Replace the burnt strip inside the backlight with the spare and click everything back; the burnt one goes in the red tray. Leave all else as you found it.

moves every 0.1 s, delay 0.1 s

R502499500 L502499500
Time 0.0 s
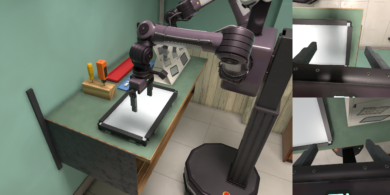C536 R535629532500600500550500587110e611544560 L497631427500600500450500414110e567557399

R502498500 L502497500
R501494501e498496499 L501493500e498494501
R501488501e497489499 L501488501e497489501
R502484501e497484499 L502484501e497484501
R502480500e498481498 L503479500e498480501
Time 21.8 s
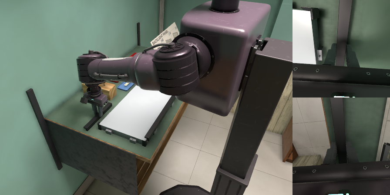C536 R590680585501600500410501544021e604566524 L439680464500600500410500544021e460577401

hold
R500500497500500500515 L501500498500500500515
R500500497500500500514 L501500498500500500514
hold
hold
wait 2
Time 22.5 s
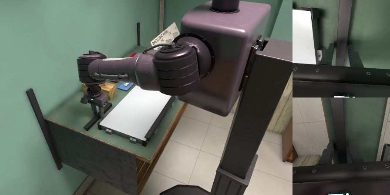C536 R590680585500600500410500544035e604566524 L439680464500600500410500544035e460577401

hold
hold
hold
hold
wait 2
R499498497 L502498497
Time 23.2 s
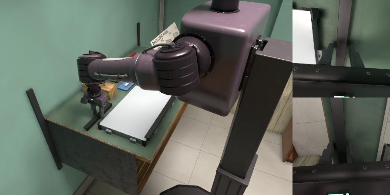C536 R590680585500600500410500544035e604566524 L439680464500600500410500544035e460577401

hold
hold
hold
R501488498 L500492498
R500477497 L500484498
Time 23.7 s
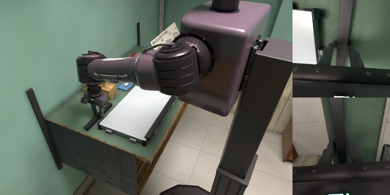C536 R590679585501600500410501544035e605566524 L439679464500600500410500544035e460577401

R499469496 L501474497
R499465494 L502467496
R496468489 L500464495
R492476482 L500465494e493475494
R487482475 L499468492500499500500e493473495
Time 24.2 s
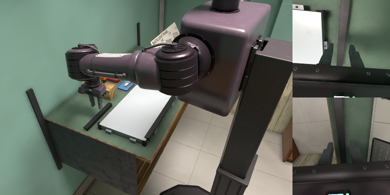C536 R589664583500600500410500544035e614559521 L439665463499600500410500544035e455569396

R483487468 L498472489500498500500e494475492
R480491461 L498476485500497499500e493478491
R477494457e506500497 L498478482500497499500e494480488
R476497455e509501494 L497480478500496500500e494481485
R476499454 L495484476500495500500e495481484
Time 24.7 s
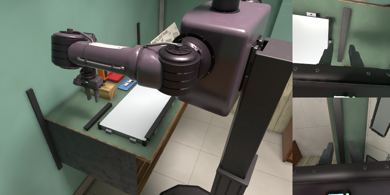C536 R577658562501600500410501544035e625558515 L438649456500600500408500540035e450555388

R477500454 L496488474500495500500e495484481
R476500454 L496492471500495500500e495490479
R476499454 L495496467500494499500
R476498454 L493497464500493499500
R476499454 L492498461500493500500
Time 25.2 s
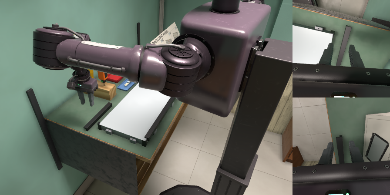C536 R564658537501600500410500544035e627559514 L435644441500600500404500529035e446548374

R475499454 L493499459500492500500
R476499454 L493500459499492500500
R476500455 L493500459499492500500
R476500455e468498516 L493500459500492500500e504497466
R476499455e462497516 L493499459500492500500e505499467
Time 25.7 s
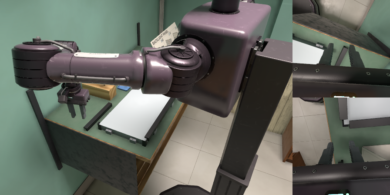C536 R550658512501600500410501544035e618559519 L430644418500600500401500514035e445548353

R476498455e457499517 L493499459500492500500e506503468
R477500454e451501514 L493500459500493500500e508503469
R476500455 L493500459500493500500e510502468
R476499455 L493500459500492500500
R476500455 L493500460500492500500
